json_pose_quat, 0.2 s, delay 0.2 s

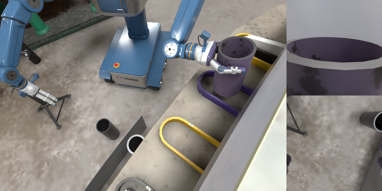R 688 -274 546, 0 0 -100, 8 100 0, 126, tips 0 -75 146, 12 74 147, -12 74 147. L 519 598 831, 23 94 24, 97 -25 1, 75, tips 0 49 145, 12 -44 146, -12 -44 145. Camera 899 436 1259, -41 -23 -88, -25 96 -13
{"right": {"position": [0.688, -0.274, 0.546], "rotation": [0.002, -0.041, -0.999, 0.002], "gripper": 0.126, "thumb": [0.000, -0.075, 0.146], "index": [0.012, 0.074, 0.147], "middle": [-0.012, 0.074, 0.147]}, "left": {"position": [0.519, 0.598, 0.831], "rotation": [0.480, -0.483, -0.383, -0.624], "gripper": 0.075, "thumb": [0.000, 0.049, 0.145], "index": [0.012, -0.044, 0.146], "middle": [-0.012, -0.044, 0.145]}}

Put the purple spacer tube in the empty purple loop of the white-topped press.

{"right": {"position": [0.687, -0.275, 0.547], "rotation": [0.001, -0.041, -0.999, 0.000]}, "left": {"position": [0.522, 0.603, 0.830], "rotation": [0.481, -0.493, -0.381, -0.617], "gripper": 0.061, "thumb": [0.000, 0.023, 0.142], "index": [0.012, -0.025, 0.144], "middle": [-0.012, -0.026, 0.145]}}
